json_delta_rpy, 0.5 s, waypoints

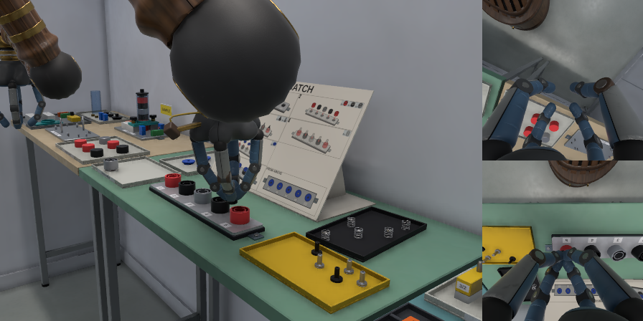R 492 -154 89, 11 0 -99, 71 70 8, 0, tips 0 -9 178, 10 0 179, 0 11 178, -10 0 179. L 286 659 124, 0 0 -100, -96 26 0, 47, tips 0 33 179, 33 0 179, 0 -34 179, -34 0 179. Base. Camera 11 -828 371, 58 77 -26, 80 -60 1

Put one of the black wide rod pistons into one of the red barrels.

{"right": {"position": {"x": 16.9, "y": 193.0, "z": 0.0}, "rotation": {"roll": -0.1, "pitch": -6.4, "yaw": 0.3}, "thumb": {"thumb_x": 0.0, "thumb_y": 29.2, "thumb_z": -21.9}, "index": {"index_x": -43.8, "index_y": -0.9, "index_z": -37.9}, "middle": {"middle_x": 0.0, "middle_y": -42.9, "middle_z": -36.9}, "ring": {"ring_x": 42.8, "ring_y": 0.1, "ring_z": -37.9}}, "left": {"position": {"x": -0.3, "y": 1.1, "z": -0.3}, "thumb": {"thumb_x": 0.0, "thumb_y": -0.5, "thumb_z": 0.0}, "index": {"index_x": -0.3, "index_y": 0.0, "index_z": -0.1}, "middle": {"middle_x": 0.0, "middle_y": 0.5, "middle_z": 0.0}, "ring": {"ring_x": -0.1, "ring_y": 0.0, "ring_z": 0.0}}, "base": {"forward": 0.0, "left": 0.1, "turn_left": 0.0}}
